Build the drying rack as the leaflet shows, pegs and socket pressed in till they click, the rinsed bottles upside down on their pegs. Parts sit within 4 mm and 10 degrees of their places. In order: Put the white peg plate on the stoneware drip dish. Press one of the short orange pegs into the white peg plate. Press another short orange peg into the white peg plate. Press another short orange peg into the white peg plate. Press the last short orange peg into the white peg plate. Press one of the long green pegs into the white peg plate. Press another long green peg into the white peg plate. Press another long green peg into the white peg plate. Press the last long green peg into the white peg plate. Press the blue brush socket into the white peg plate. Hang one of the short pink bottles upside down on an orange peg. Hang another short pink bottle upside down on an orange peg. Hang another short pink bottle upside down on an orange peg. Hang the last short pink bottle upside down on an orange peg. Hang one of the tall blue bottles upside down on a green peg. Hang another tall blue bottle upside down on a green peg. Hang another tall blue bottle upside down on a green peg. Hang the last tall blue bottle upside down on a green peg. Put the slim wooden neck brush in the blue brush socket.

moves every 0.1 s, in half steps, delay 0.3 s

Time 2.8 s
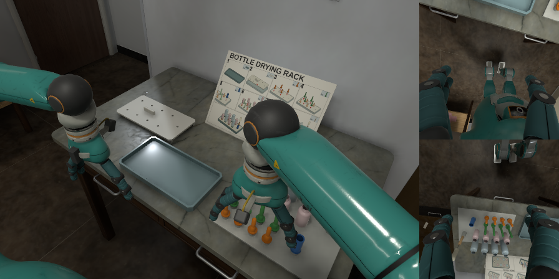C541 R519620328501600500410501543126t500425646i512574647m488574647e551572261 L438629360499600500590501457126t500575645i512426647m488426647e370584387

hold
R500494500e490484494 L500494500e506508508
R498480500e474454484 L500480500e516518516
R498462500502500498500e460430477 L500464498e522514520
R498450498e452418477 L498452498502500500500e524504516
R500444498e448416479 L498446500e524496510
R500450500e452422485 L500452500500498500500e518492506
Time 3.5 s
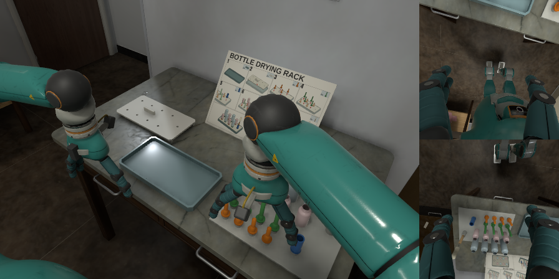C541 R519617327501600500410501543126t500425646i512574647m488574647e548568260 L439626360499600500590501457126t500575645i512426647m488426647e371586389

R500462502e460432491 L500462500e514490504
R500472502e476444496 L502472502e512494502
R502488502e492462502 L502488502498500500500e512504504
Le508514504
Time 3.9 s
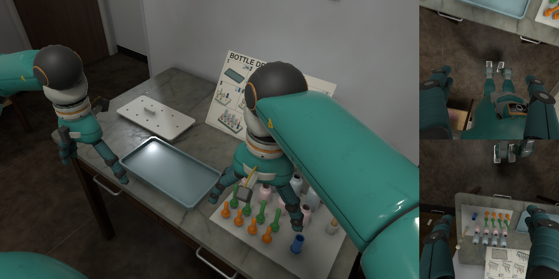C541 R519604327501600501410501544126t500425646i512574647m488574647e535547255 L438613360500600500590501457126t500575645i512426647m488426647e377585392

hold
hold
R498496500500500500500
hold
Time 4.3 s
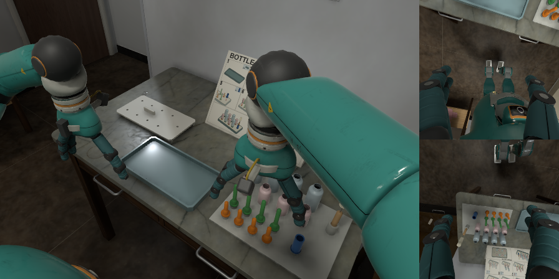C541 R520603328501600500410501544126t500425646i512574647m488574647e535542255 L438612360499600499590500457126t500575645i512426647m488426647e378587392

B501501499
B503505498
B506510495
B509515493
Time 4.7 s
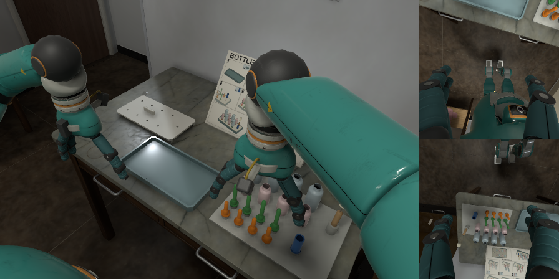C541 R519603328501600500410501544126t500425646i512574647m488574647e534542255 L438612360500600500590500457126t500575645i512426647m488426647e379587392

B513520491
R500500502 B515524489
B517528487
B519531485
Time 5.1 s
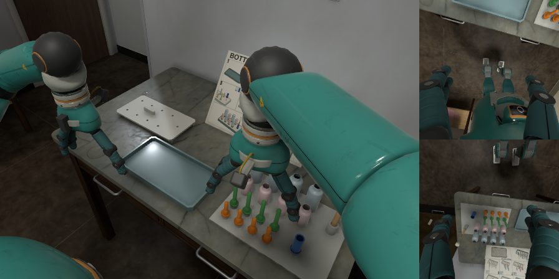C541 R517603331501600500411501545126t500425646i512574647m488574647e532542257 L437612365500600500589500455126t500575645i512426647m488426647e378586397

B521533484
B522534484
B523535483
B523536483
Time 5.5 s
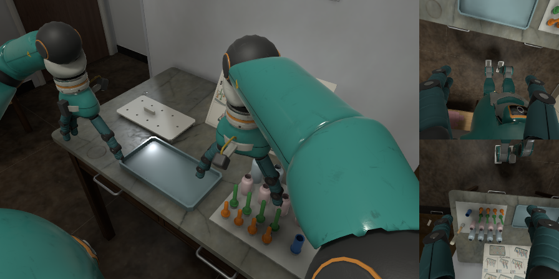C541 R511603341501600500413501549126t500425646i512574647m488574647e521542268 L432612379500600500587500451126t500575645i512426647m488426647e375586415

L500500500 B522536483
B522534484
B521533484
B519531485
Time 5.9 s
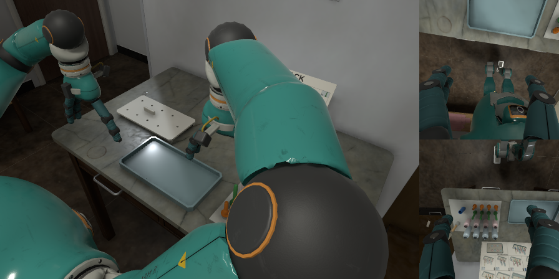C541 R505603353501600500416501554126t500425646i512574647m488574647e511542279 L428612395500600500585500447126t500575645i512426647m488426647e373586434

B517527487
B515523489
B512519491
B509515493
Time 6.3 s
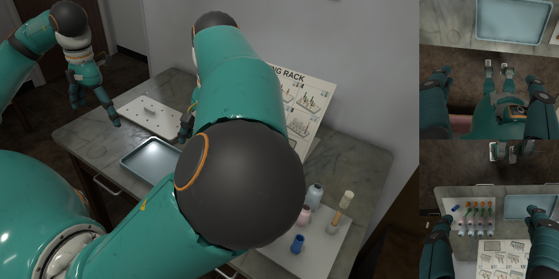C541 R501603362501600500418501557126t500425646i512574647m488574647e505542287 L426612407500600500582500443126t500575645i512426647m488426647e372586446

B506510495
B504506497
hold
hold
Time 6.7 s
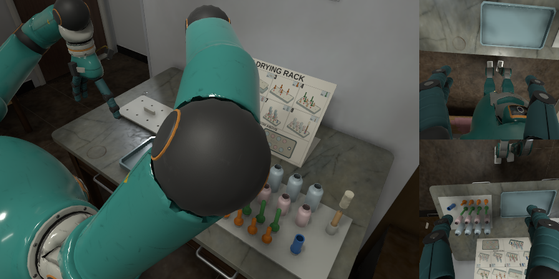C541 R498603368501600500420501559126t500425646i512574647m488574647e500542293 L424612415500600500581500441126t500575645i512426647m488426647e371586457

hold
hold
hold
hold
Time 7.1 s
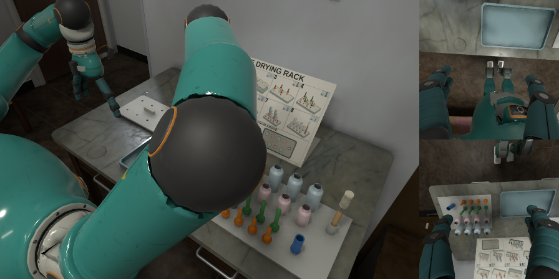C541 R498603369501600500420501560126t500425646i512574647m488574647e499542295 L425612416500600500581500441126t500575645i512426647m488426647e372586459

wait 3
R496500504504498504500
R490498508512496512500e508508486
R486494514520492522500e510512476
R480488522530490530500e516518468
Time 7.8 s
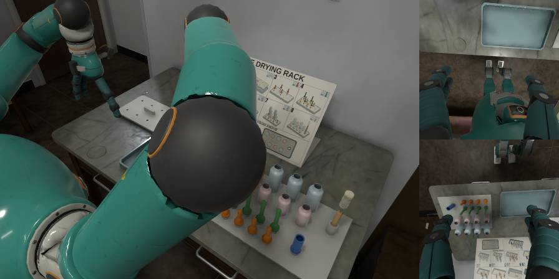C541 R498603369501600500420501560126t500425646i512574647m488574647e499542295 L424612416500600500581500441126t500575645i512426647m488426647e372586459

R476480532540488535500e521526460
R474468538551488539500e527534456
R477452546561490541500e531542452
R485434550569492543500e535550454
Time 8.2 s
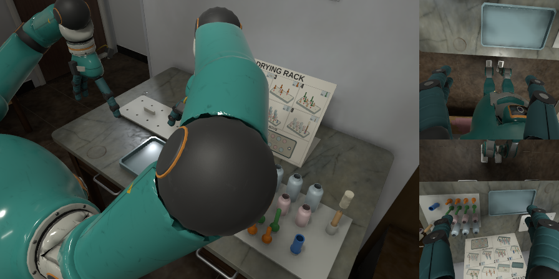C541 R494601372485598514418480554126t500425646i512574647m488574647e501545290 L424612416500600500581500441126t500575645i512426647m488426647e372586459

R499418552575498545500e541562457
R517408552577506545500e546570463
R537406550577514545500e548576473
R559412547571524543500e550582483
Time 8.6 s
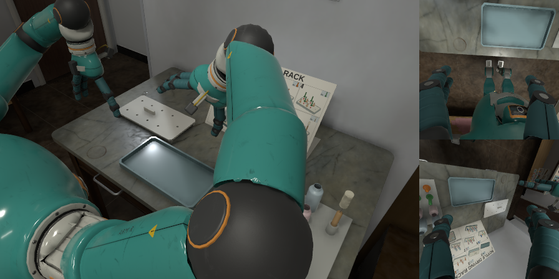C541 R488590383455573551428436528126t500425646i512574647m488574647e508553280 L424612416500600500581500441126t500575645i512426647m488426647e371586459

R577430547561532543500e552584497
R589454549549538543500
R589490555531540542500e548580525
R577526561512536536500e547578539
